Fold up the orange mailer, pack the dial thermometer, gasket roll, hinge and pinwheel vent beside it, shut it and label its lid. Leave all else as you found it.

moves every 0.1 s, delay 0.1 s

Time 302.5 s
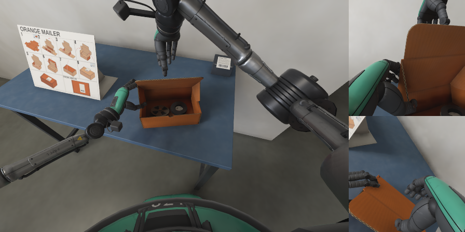C553 R491569355502598483481517597059t515510624i521583625m504584625r487584621l473586609e565554306 L469599352565552556509568427061t515483623i521407626m505408625r488413621l472410609e387570246 E495550

R502516483506501501500
R501519486509500501500
R501522489512500501500
R500523494513500501500
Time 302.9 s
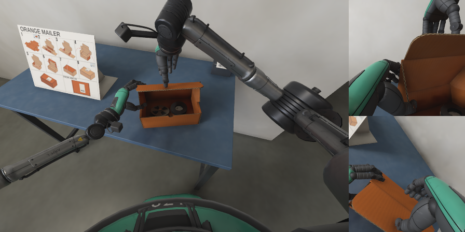C553 R492575349501600491482509598058t515511624i521583625m504584625r487584621l473586609e570559303 L469599352565551556509568427061t514484623i521408626m505408625r488413621l472410609e387570246 E495550

R500522499513500501500
R500520503512499501500t500499501
R500518507511499501500t500500501m500499500l500499500
R501517511504500500500 Lt500475496i500513501
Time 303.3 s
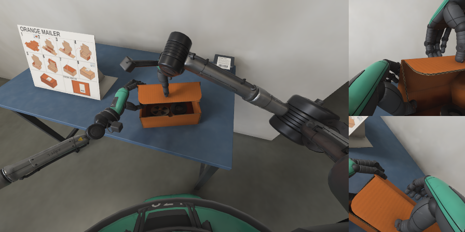C553 R492583348499600510481490598059t515509624i521583625m504584625r487584621l473586609e576565299 L469599352565551556509568427061t514484623i521408626m505408625r488413621l472410609e387570246 E495550

R502516513498501500500t500503500i500497500m500497500r500497500l500497500
R502512510502500500500t499499500i500499500m500499500r500495500l500496500
R501508506510500501500t499506500i500497500m500499500r500494500l499495500
R501505504514500501500t499507500i500497500
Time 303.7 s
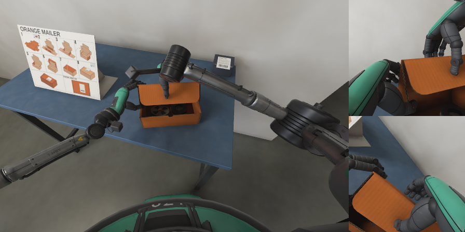C553 R492589353499599513481487597058t516508625i521582625m504582625r487581621l473583609e577566297 L469599352565551556509568427061t514484623i521408626m505408625r488413621l472410609e388570246 E495550

R501504503513500501500
R501504503510500501500i500499500e507502496
R501503503507500501500
Lt501475496m499516499
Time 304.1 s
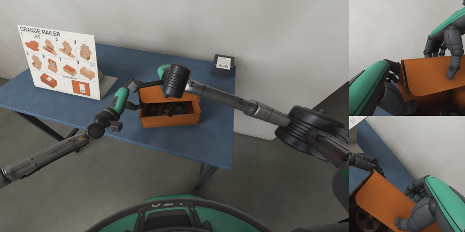C553 R492590354497595530482470594053t516512625i521579625m504582625r487578621l472580609e579568295 L469599352565551556509568427061t514484623i521407626m505408625r488413621l472410609e387570246 E495550

R501502502502500500500
hold
hold
Rt500502500
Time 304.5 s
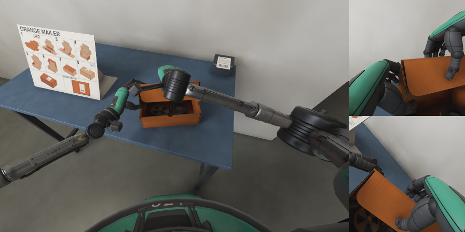C553 R492590354496594533482467593053t516513625i521579625m504582625r487578621l472580609e580568294 L469599352565551556509568427061t514484623i521407626m504408625r488413621l472410609e387570246 E495550

hold
hold
hold
hold
hold
Lt502475496r500502500
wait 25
Rt500506500i500496500m500495500r500499500l500499500
Rr500496500l500496500
Rr500496500
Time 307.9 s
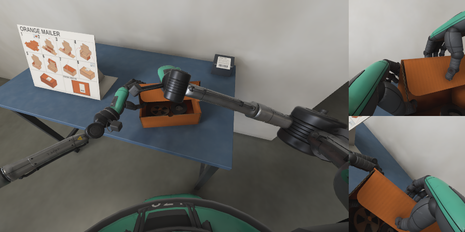C553 R492590354496594533482467593049t516514625i521577625m504579625r488577621l472579609e580568294 L469599352565552556508568427061t515483623i521407626m504408625r487413622l472410609e387570246 E495550

hold
Rt500504499
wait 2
Rt500507500i500496500m500496500r500496500l500496500 Lt500476496m501516498
Rt500507500
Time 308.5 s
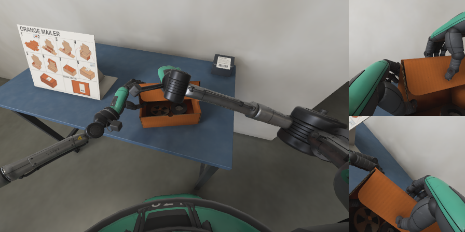C553 R492590354496594533482467593045t516515624i521575625m504577625r488574621l472576609e580568294 L469599352565552556508568427061t515483623i521407626m504408625r487413622l472410609e387570246 E495550

hold
hold
Lt500477497i501512501m500515498
L500500500500502501500t500489499i501506501m500507500r500501500
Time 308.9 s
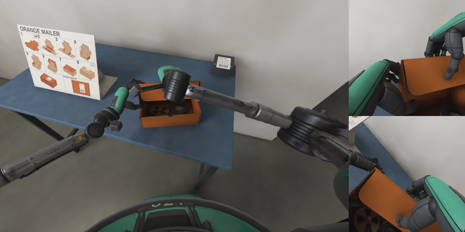C553 R492590354496594533482467593041t516517624i521574626m504573625r488570621l472572609e580568294 L469599352565552556508568427061t515483623i521407626m504408625r487413622l472410609e387570246 E495550

L500500501500503501500t500500499i500500501m500500501r500499500
Rt500508499i500495499m500498500r500497500l500497500 Lt500501500i500499500m500499500l500499500
L498499499500501500500i500499500m500498500r500498500l500498499
L491493493t499501501i500499500m500498500r500497500l500497499
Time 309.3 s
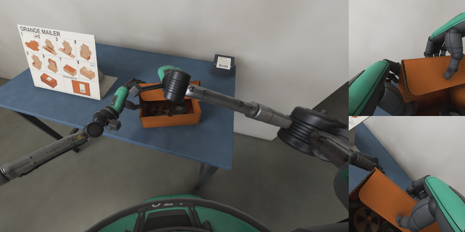C553 R492590355497594533482467593040t516518624i521573625m504572625r488569622l472571609e580568294 L469599353566552554506568427066t515487623i521405626m504406626r487413621l472410609e387569247 E495550

Rr500499500 L482487485t499499500i500501500m500499500r500498500l500498499
R500500500 L473483479498499502500t499507500i500496500m500495500r500494500l499494498
R500501499501500500500t499506500i500497500 L468482477495497504500t499511500i500495500l500496498
R501505497504501500500t499504500 L472486480491496506500i500496500m500498500l500497499
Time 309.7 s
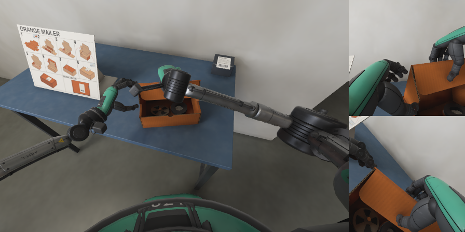C553 R492590355497594533482466592039t516518624i521573625m504572625r488568622l472569609e580568294 L460593346565555554506566425075t515491624i521401626m504402626r487408622l472406608e381562241 E495550

R501509495508502501500t500502500i500498500 L478491486487496507500i500501500m500502500
R501513492511502501500 L481495489485496507500t500502500i500504500m500504500
R501515490513501501500t500501500i500499500m500500499r500499500 L482496489485496507500i500504500m500504500
R502517489514500501500t500501500m500501500r500499500 L481497489485495507500i500504500
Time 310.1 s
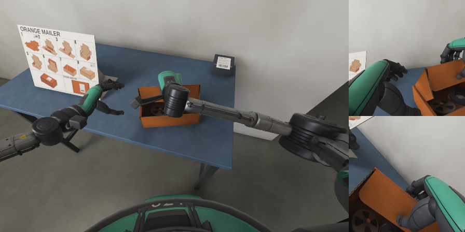C553 R492593353496589546484454588039t515518625i521573626m504572625r487569622l472569609e581571292 L450590339555570546505552415083t515501624i521402626m504404626r487406622l472405607e374545236 E495550

R502517489514500501500t500499500i500501500r500501500l500501500 L481497490485495508500i500504500
R501517490513500501500i500502500m500502501r500502500l500502500 L482497491486496507500
R501516491512500501500i500501500m500501500r500501500l500501500e503507491 L485498491487497506500
R501515490512500501500t500499500m500501500r500501500l500502500 L489499493490497505500
